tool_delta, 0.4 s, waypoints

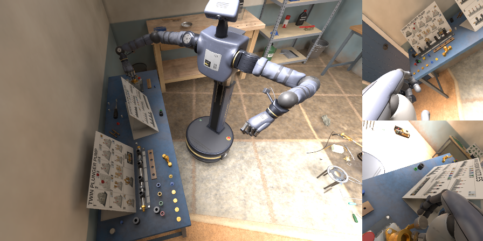R -449 896 1235, 0 100 -1, 53 0 -85, 31, tips 15 24 125, 23 69 125, 7 70 125, -10 40 66, -21 39 60. L 316 706 496, 0 100 0, 95 0 32, 23, tips 17 -21 106, 16 -73 108, 6 -44 74, -10 -40 66, -21 -39 60. Base. Camera 1860, -3 77 63, 100 4 0

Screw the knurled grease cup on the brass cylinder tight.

R500500500500501434499t500500500m500500500r500500500l500500500 L499500500500500500501t500500500i500500500m500500500r500500500l500500500 B500500500
